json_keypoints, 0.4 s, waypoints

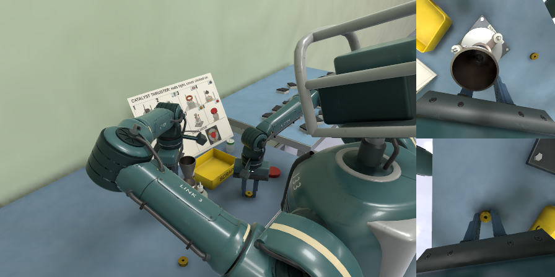R 358 -185 13, 0 1 -100, 86 50 0, 23. L 485 36 136, 0 0 -100, -54 84 0, 37. Base. Camera -29 497 672, 55 -67 -50, -77 -64 0
{"right": {"points": [357.5, -185.3, 133.0, 339.0, -195.6, 12.9, 376.6, -173.7, 13.1]}, "left": {"points": [484.9, 36.0, 256.2, 469.8, 60.5, 136.3, 500.4, 12.3, 136.2]}, "base": [0.0, 0.0, 0.000]}

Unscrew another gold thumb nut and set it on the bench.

{"right": {"points": [357.5, -185.3, 131.1, 333.4, -198.6, 11.0, 382.0, -170.5, 11.2]}, "left": {"points": [485.0, 36.0, 256.1, 476.0, 50.6, 136.2, 494.2, 22.0, 136.1]}, "base": [-0.2, 0.0, 0.000]}
